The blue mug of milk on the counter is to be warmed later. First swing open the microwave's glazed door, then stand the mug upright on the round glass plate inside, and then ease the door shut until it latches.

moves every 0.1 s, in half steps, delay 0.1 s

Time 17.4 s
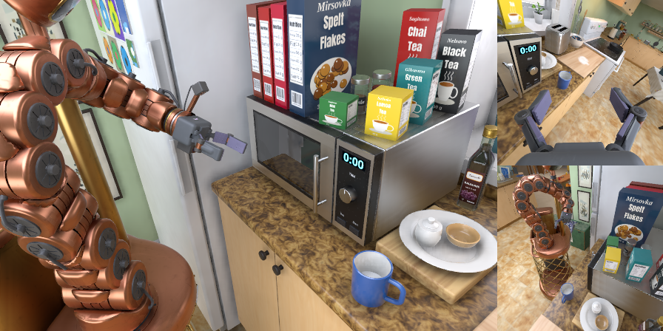C531 R486586400581529450461464416096e415532390

hold
R502498499504496505500e494496485
R504496500510492513500e486488461
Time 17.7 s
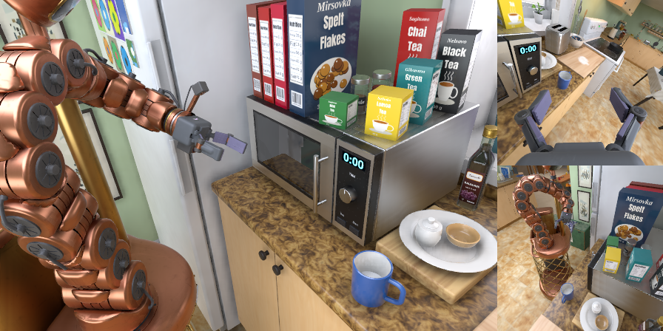C531 R486586400581529450461464415096e415532390

R506492500516486522500
R509492501519482525500
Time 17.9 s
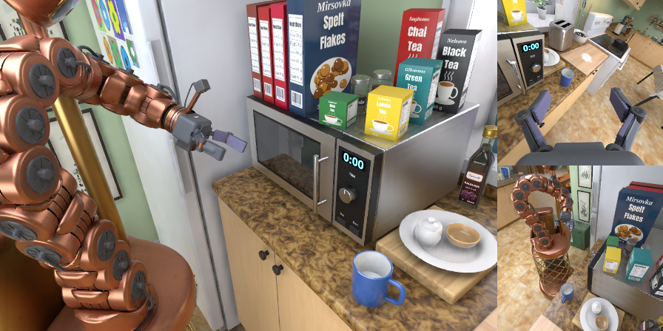C531 R486585400581536454466465413096e413531386

R512496502520480526500
R515498505516478528500
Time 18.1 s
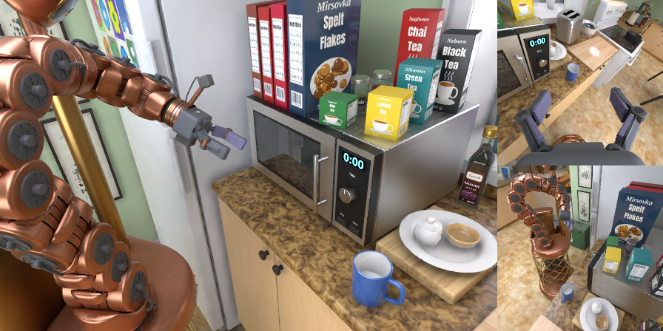C531 R487585400580547463476469408096e416529377

R519502505514476529500
R525508507514474527500
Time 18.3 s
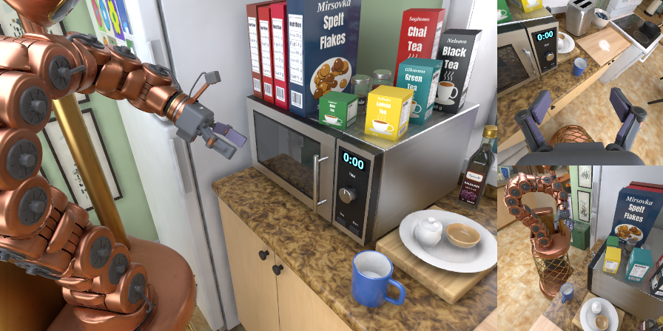C531 R489585401577557472486472405096e420528368

R533516512512472523500
R546528515508468518500
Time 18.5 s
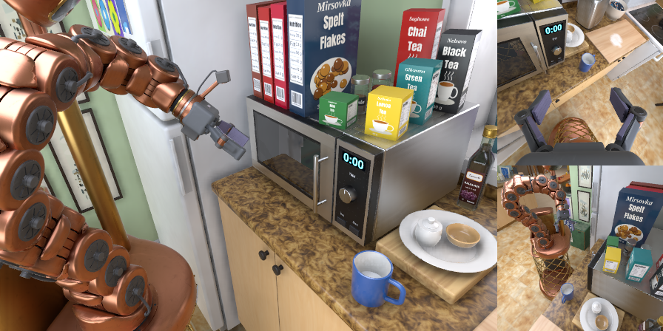C531 R492586401573566482498476403096e425529361

R552540521505468511500
R554550525506470504500
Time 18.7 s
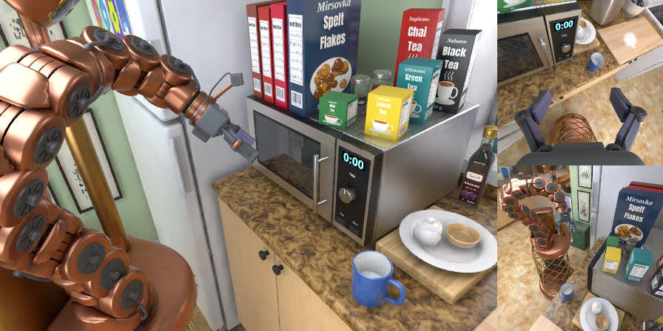C531 R497589403570571492510478403096e431532355

R553556528506472500500
R555566533508478499500
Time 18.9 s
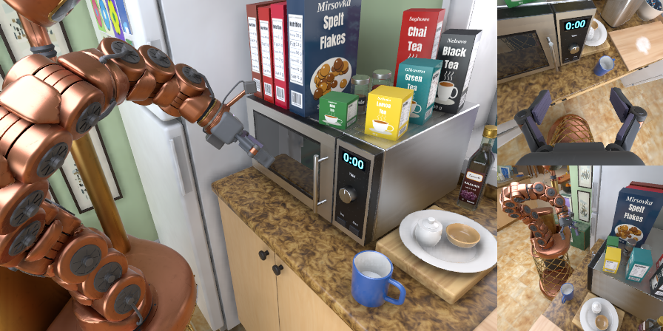C531 R503595406570571500520480404096e434535353

R555580542514482503500
R550592551518488507500e552524535
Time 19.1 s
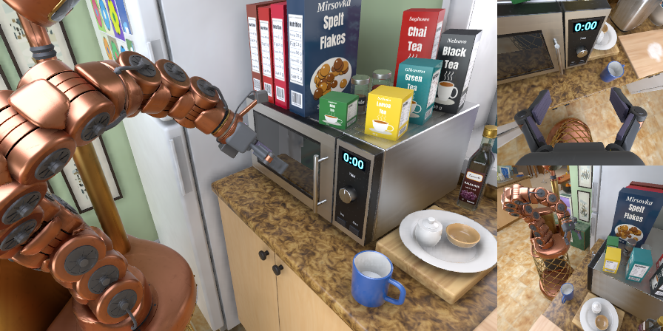C531 R509602410570571507527483405096e437538354

R543592551519496509500e557524543
R534582549517500510500
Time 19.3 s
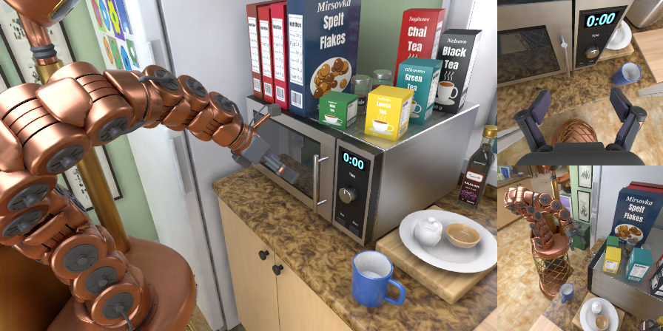C531 R514611415567573514530490405096e442540358

R523566540515502511500
R512540523509502507500
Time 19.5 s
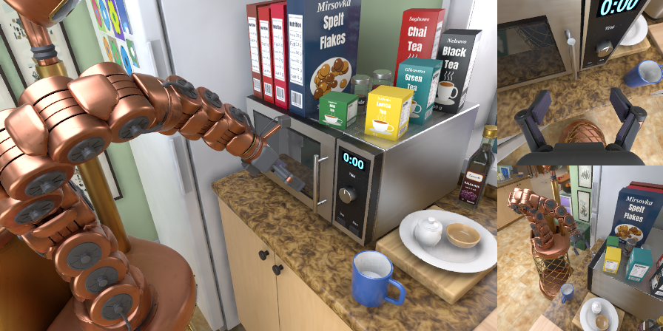C531 R517619420565574517530496405096e448542364

hold
hold
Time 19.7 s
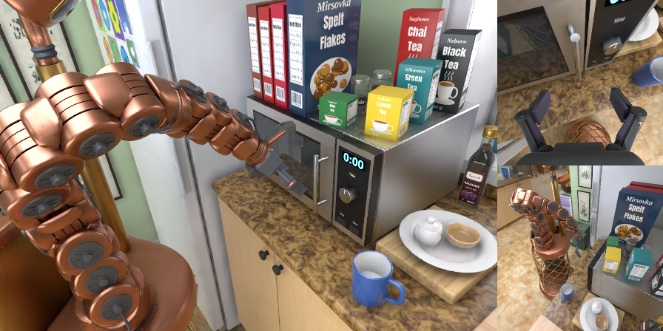C531 R519622422563575519529499404096e451543367

hold
hold
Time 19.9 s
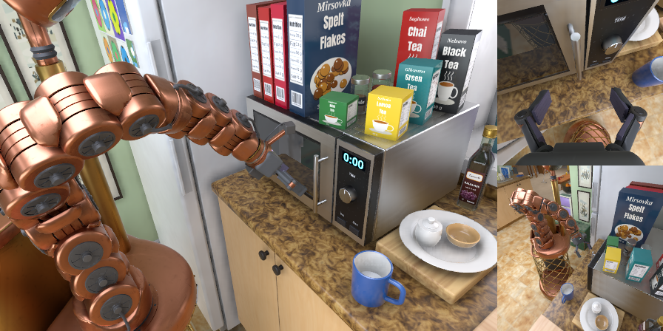C531 R518622422563575519529500404096e451543367

R515504505502500499460
R530506509501502497460
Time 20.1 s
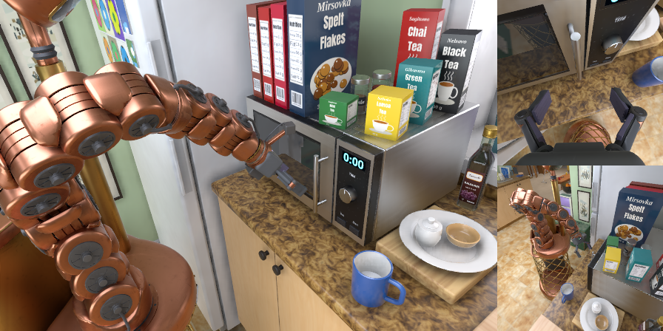C531 R519623422563575519529500404096e451543367

R543506514502502495460
R546502517503500492460e523500534
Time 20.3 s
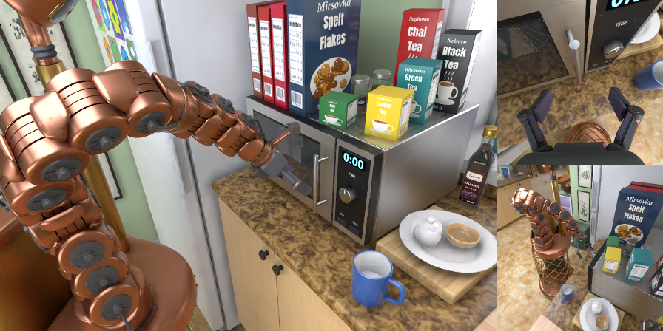C531 R523624424564574519528500404089e453543369

R546504515501500493460e525504528
R540506513
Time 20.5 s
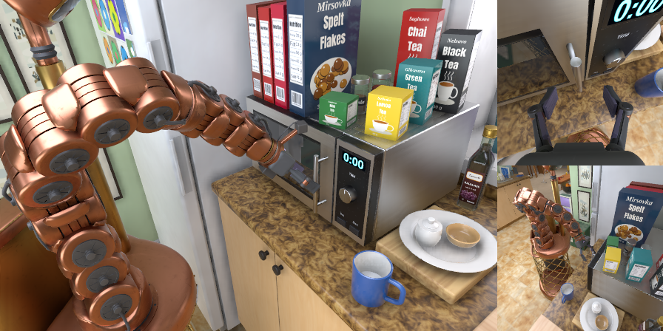C531 R528624425566572519528500404073e456543373

R531504511501500497500
R520502507
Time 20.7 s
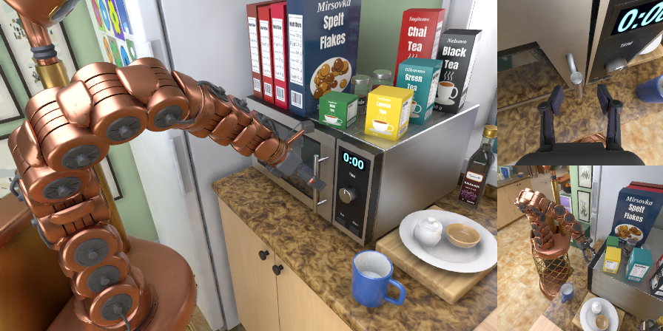C531 R532625427566572519528500404054e459544375

R510500504
hold
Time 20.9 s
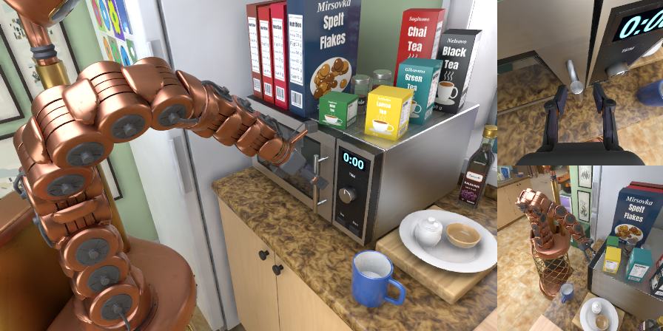C531 R534625427567572519528500404046e461545377

hold
R500500500500500500460
R500500500500500500460
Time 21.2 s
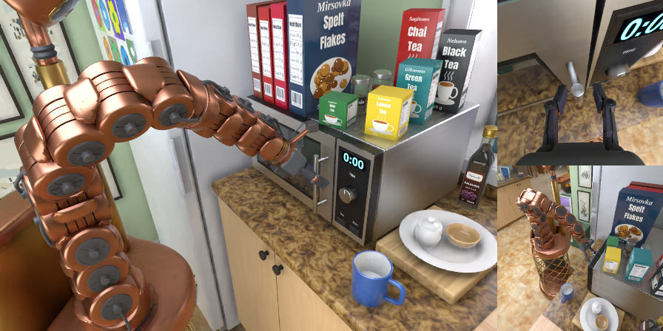C531 R534625427567572519528500404046e461545377

R500500500500500500460
R500500500500500500460
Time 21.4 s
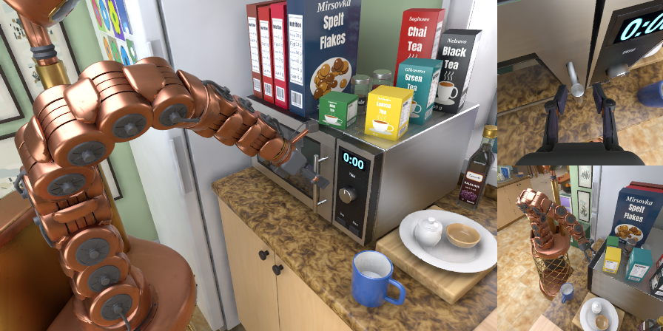C531 R534625427567572519528500404042e461545377

R500500500500500500465
hold
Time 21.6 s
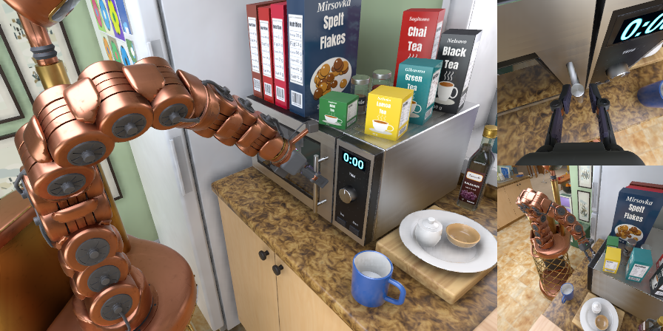C531 R534625427567572519528500404027e461545377

hold
hold
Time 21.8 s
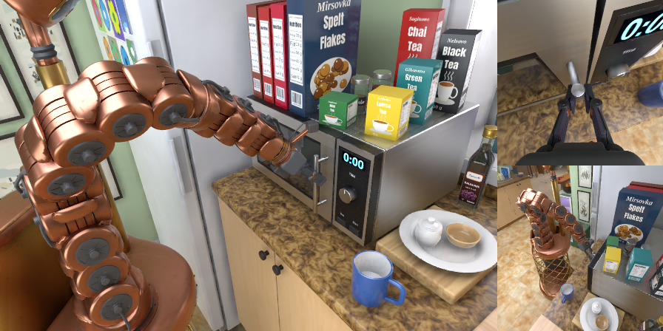C531 R534625428567572519528500404011e461545377

hold
hold
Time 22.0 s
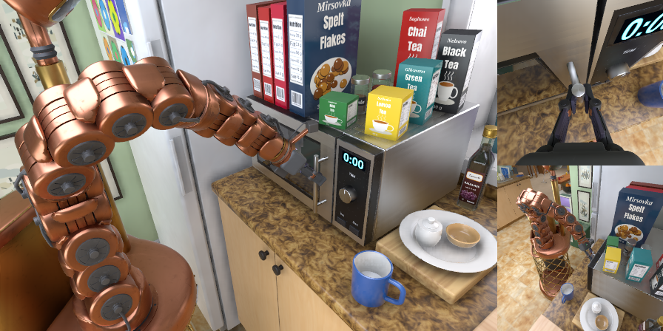C531 R534625428567572519528500404011e461545377

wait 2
R491498495500502500500
R480498489501506502500
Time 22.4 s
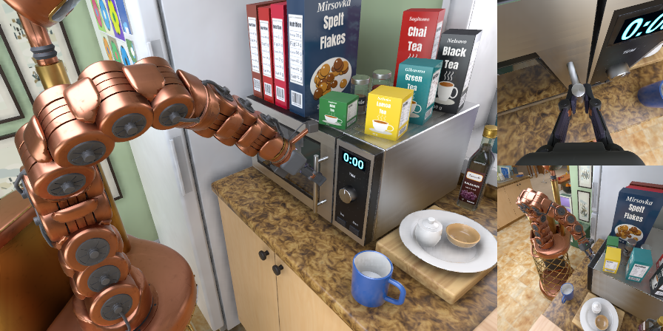C531 R534625428567572519528500404011e461545377

R457500479499514503500
R430500469498520505500e460492487
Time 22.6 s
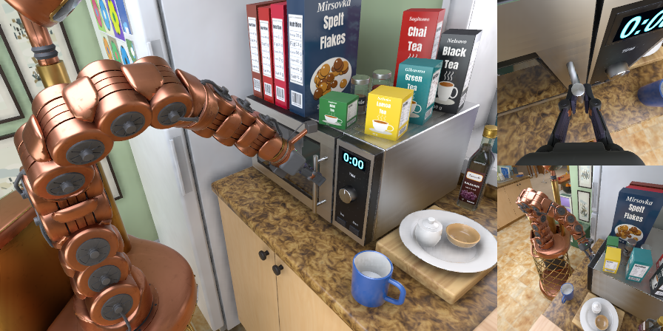C531 R533625427568571519526500404011e460544377

R412500467499526507500e454492483
R400500468499530507500e452494483
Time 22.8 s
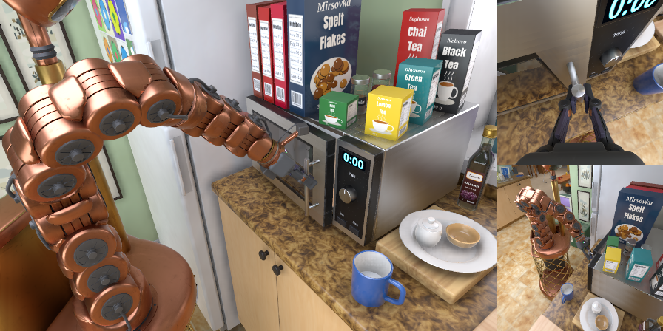C531 R526625424568572513519500402011e455543377

R393500473500532506500e456496488
R391500479501532508500e467500490
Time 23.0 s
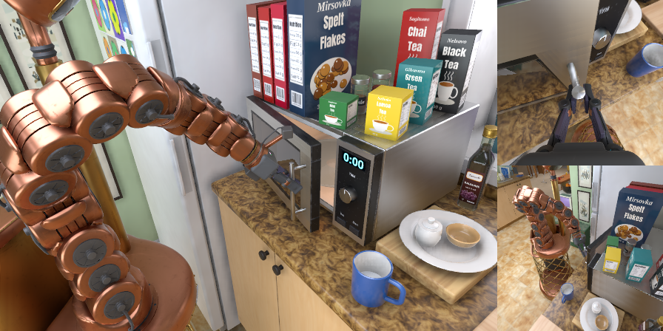C531 R516625421568574505508500400011e450542376

R388500487502532510500e481504497
R391500494501530508500e492506508
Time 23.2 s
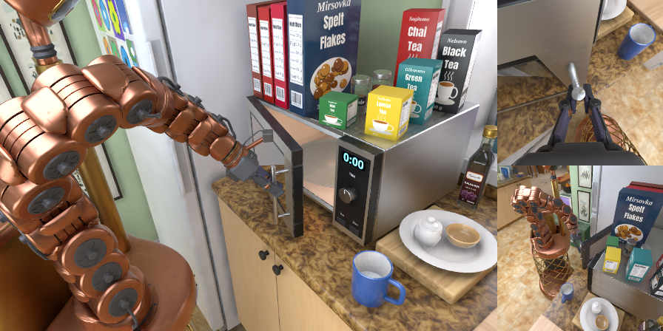C531 R504625418566575497496500400011e445542375

R396500500501530508500e501504519
R402500504503528507500e497498534
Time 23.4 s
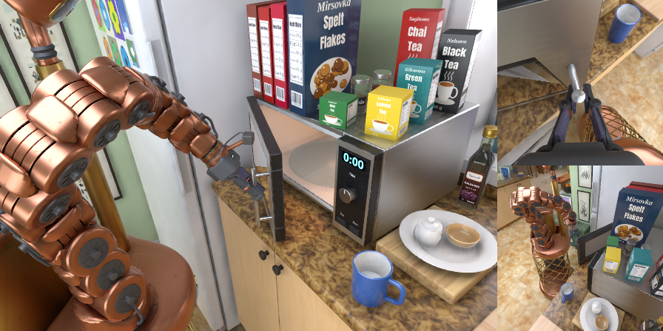C531 R492625418564576490485500401011e444542376

R404500510503528507500e474480552
R403500517502528506500e451468569
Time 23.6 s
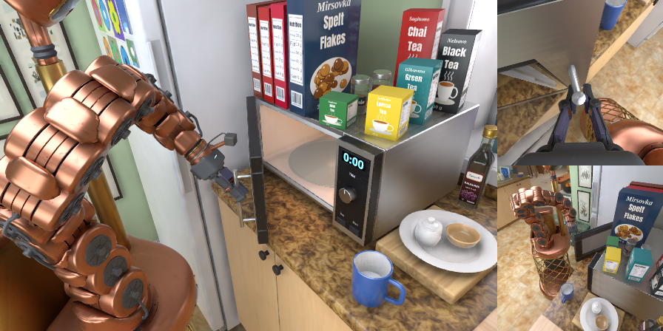C531 R482625418561578484475500403011e444542379

R399500523502528506500e453474574
R396500531502530506500
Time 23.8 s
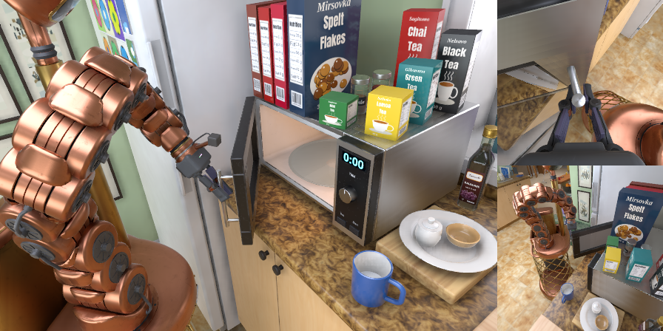C531 R472625420557579478465500406011e439539387

R396502537505530507500
R399502545505530507500
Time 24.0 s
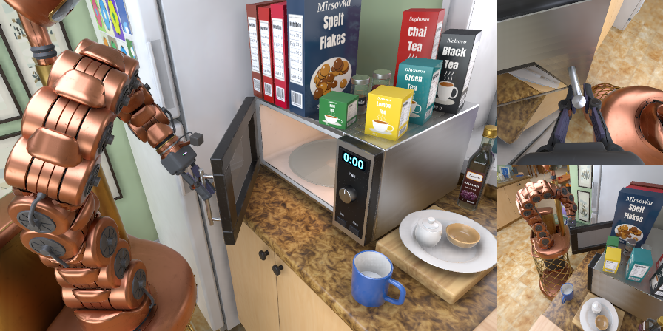C531 R461625423553580472455499411011e435537395

R402502550507530506500
R406502555506530504500
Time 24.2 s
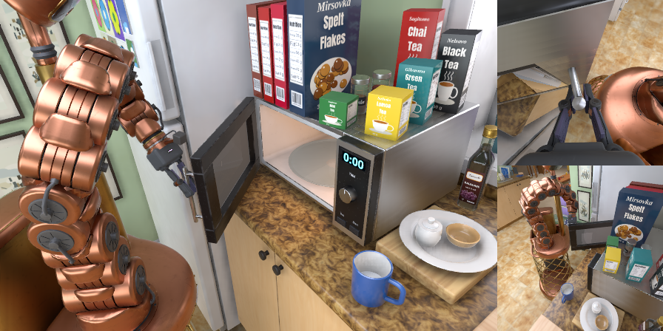C531 R450625427548582468445499417011e431536403

R409502562506530504500e439494578
R413502567507530506500
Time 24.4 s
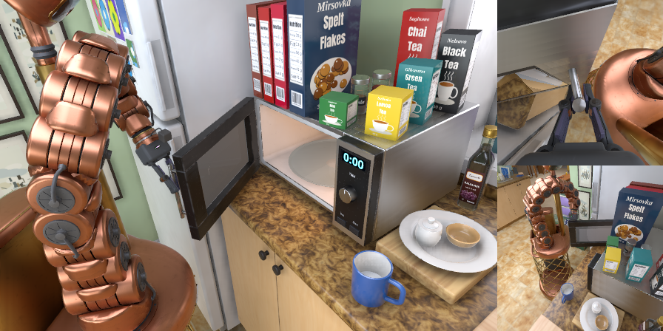C531 R440625433543583464436500423011e426536412

R419502571507528506500e461508573
R429502569506526504500e477516568
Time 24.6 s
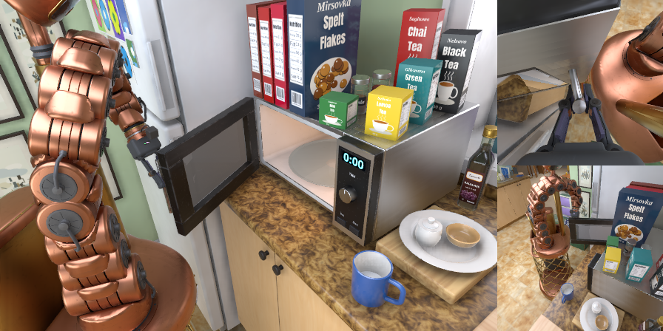C531 R430625440537584460428499431011e419535421

R446504557507522501500e483514553
R464504539505514502500
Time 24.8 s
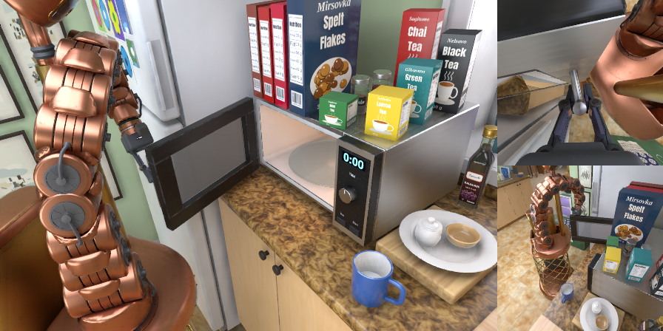C531 R422625448532585458421499439011e417537429

R483504520504506500527
R492504508
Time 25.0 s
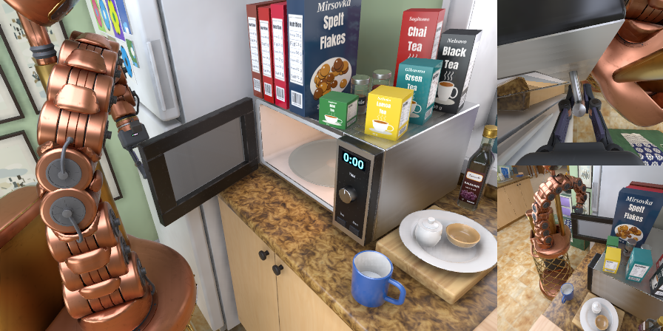C531 R418625452529586457418500443011e415538433

hold
hold
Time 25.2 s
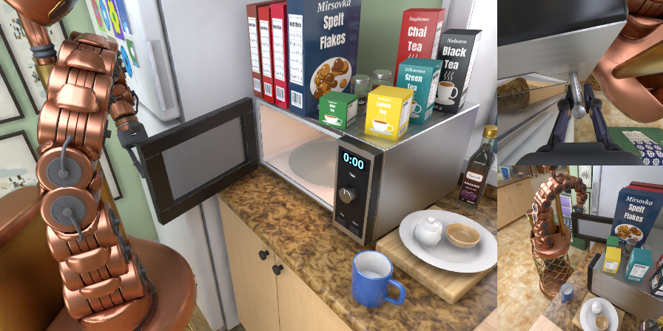C531 R417625453529586458417500444017e414538434

hold
hold
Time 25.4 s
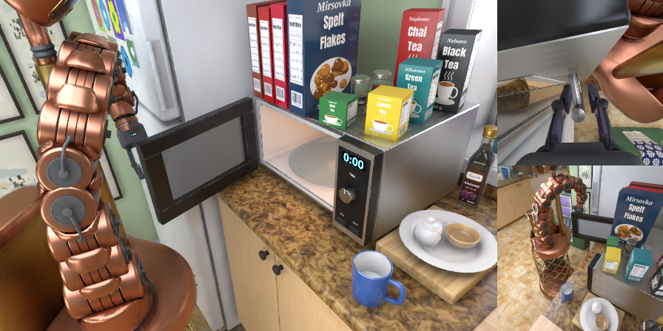C531 R417625453529586458417500444033e414538433

hold
hold
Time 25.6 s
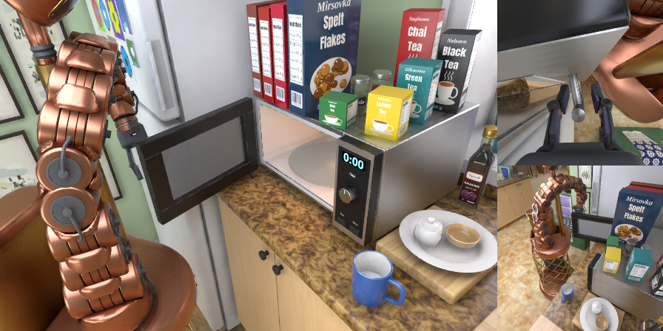C531 R417625453529586458417500444038e414538433

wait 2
R494500511504500505500
R488498523510498509500
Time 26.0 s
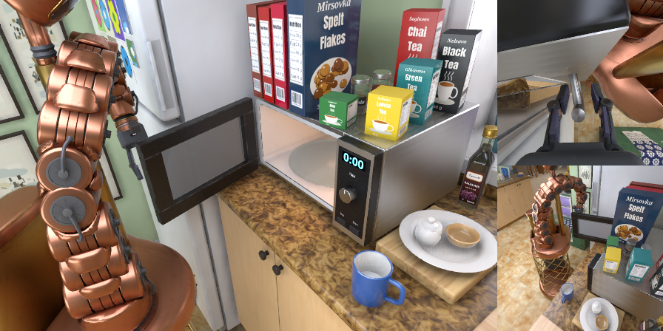C531 R417625453528586459417500444038e414538433

R487488525516492513500
R488476523520484516500
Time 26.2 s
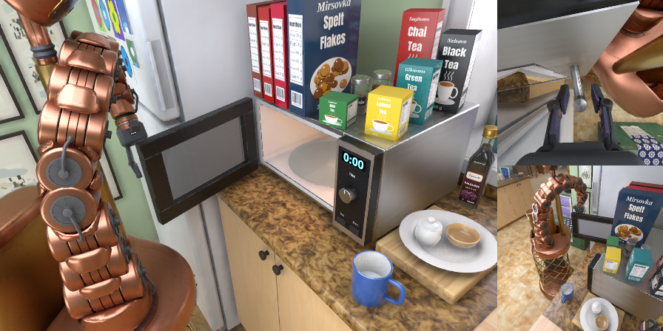C531 R416625456526589463418500443038e415538433

R493466518523480519500e517470443
R494462516525478522500
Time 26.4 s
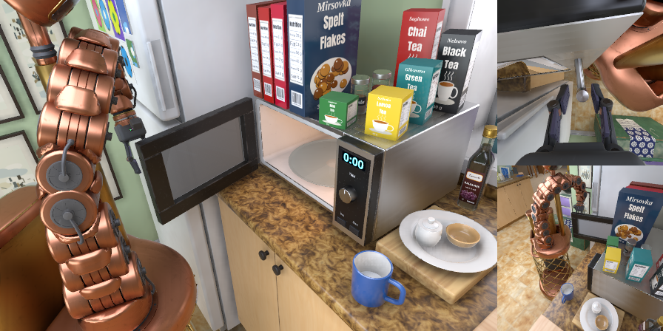C531 R414622459522593471422499437038e417536430

R495460515525478522500
R495458515522476521500
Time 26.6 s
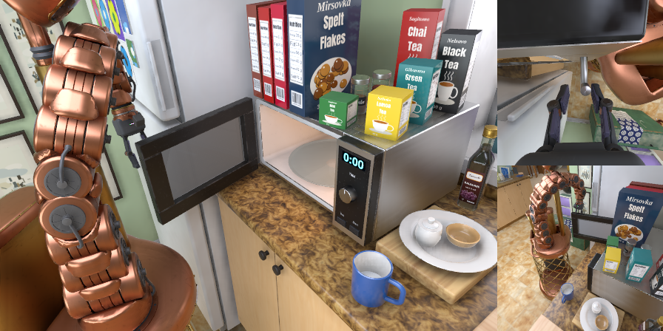C531 R414618461516597481427499431038e419533423

R497454512520476522500
R503452512520474522500
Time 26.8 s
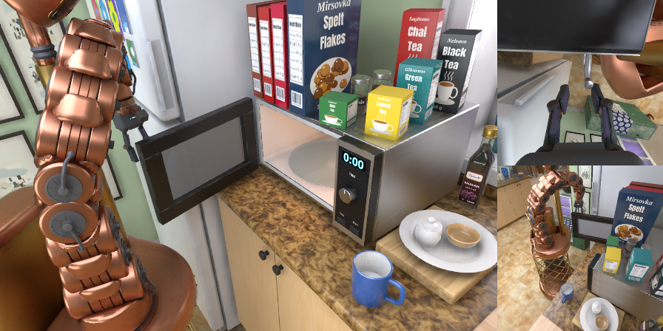C531 R413613462510599490434499425038e424531417

R514444512518474523500
R527436512516474522500e550490459
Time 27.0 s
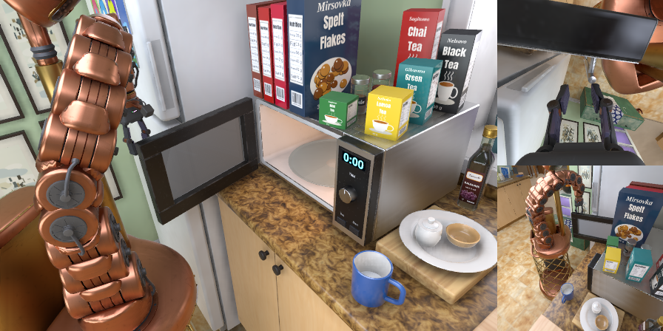C531 R414608463502600498441500419038e430530412

R550430511508474514500e528478469
R573426504502476504500e510470483
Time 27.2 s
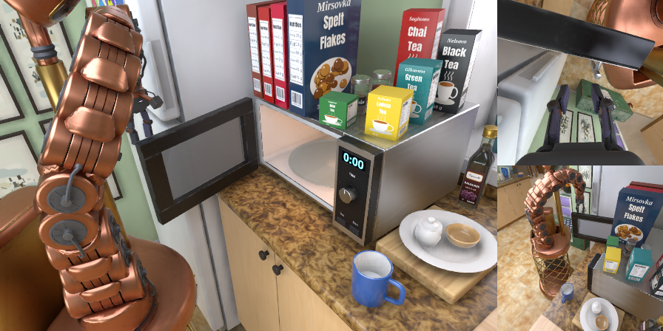C531 R418600465495600503449500414038e436529408

R591434500497484493500e493470499
R601450497492490482500e479474511
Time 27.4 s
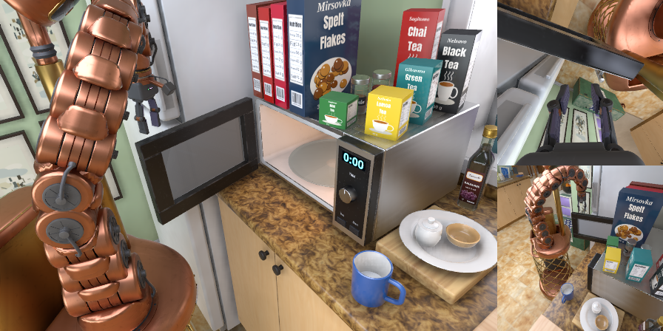C531 R426592465494600503457500410038e437526405

R605464492488496472500e475480519
R610472488488500466500e480486519
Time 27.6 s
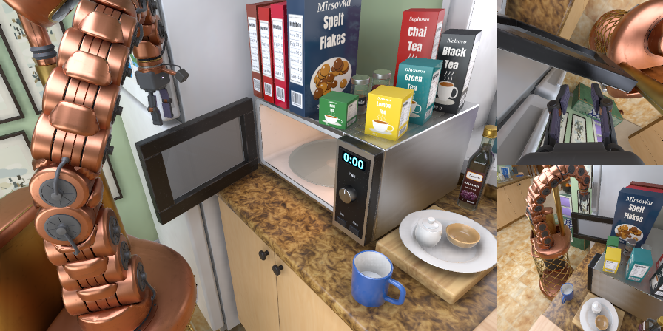C531 R437588465501600500459501409038e436523406

R611482481490506465500e487494514
R614494476490510465500e492500512
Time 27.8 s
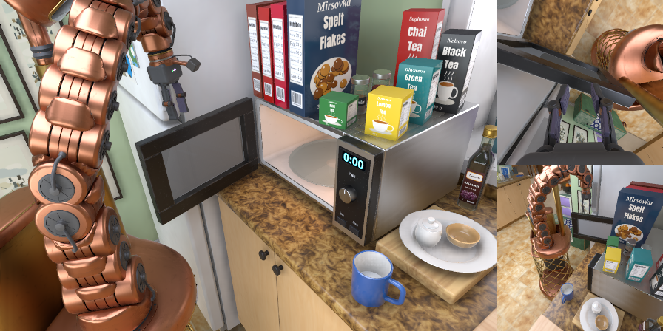C531 R449585463513599497459502409038e434522407

R614504471488512466500e498504512
R612512468487514469500e505508513
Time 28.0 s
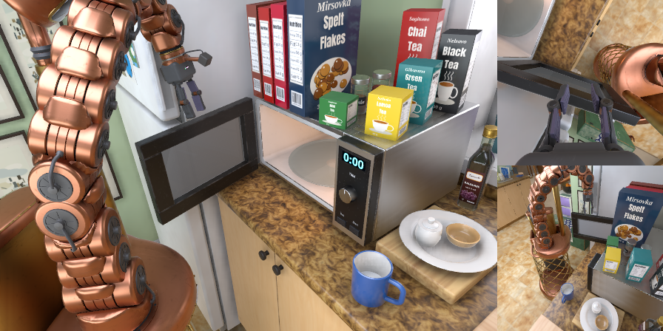C531 R461584461524597493456504410038e434522408

R608520463488518471500e511514515
R606526457486522473500e517518519
